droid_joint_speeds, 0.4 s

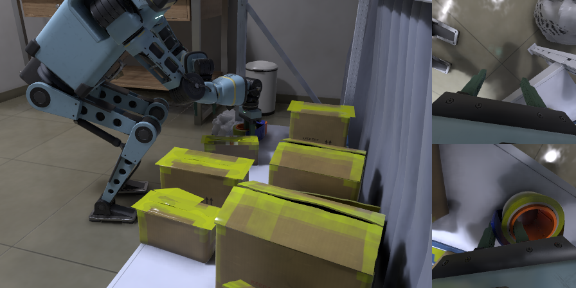R joints 81 -6 -49 57 21 -88 20, 570 6 332, 1 -2 -100, -41 91 -2, 33. L joints 61 42 -57 123 35 -93 -11, 377 189 373, 1 0 -100, 96 28 0, 74. Torso joints 111. Base. Camera 465 -1380 899, -2 92 -40, 100 2 0

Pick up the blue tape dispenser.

[0.05, 0.08, 0.08, 0.55, 0.05, -0.53, 0.09, 0.79, 0.00, 0.00, 0.00, 0.00, 0.00, 0.00, 0.00, 0.33, 0.000, 0.000, 0.000, 0.000]
